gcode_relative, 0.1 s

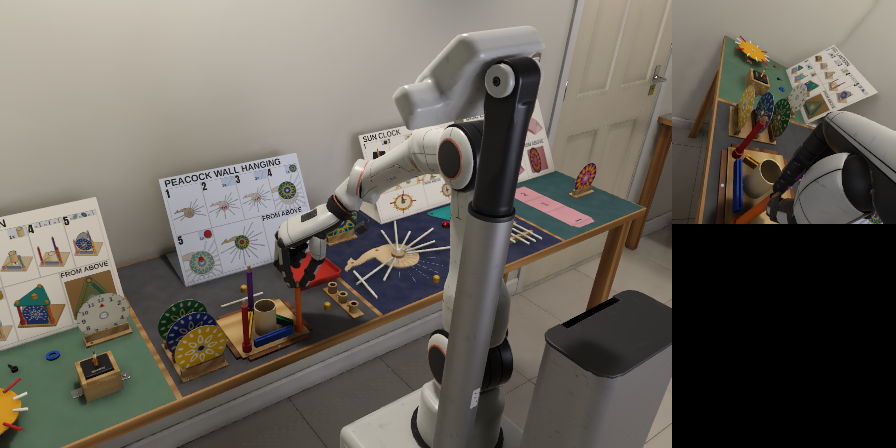R 536 70 155, 5 7 -100, 50 86 9, 0, tips 22 51 177, 23 78 179, 9 61 106, -14 57 94, -30 56 84. Base. Camera -440 625 923, 73 -49 -48, -55 -84 2

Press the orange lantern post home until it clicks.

M100 (thumb) 0.4 4.8 -1.4
M100 (index) 1.0 -3.6 -1.0
M100 (middle) 0.1 -0.5 -2.0
M100 (ring) 0.0 0.0 -1.5
M100 (little) 0.3 0.0 -2.0
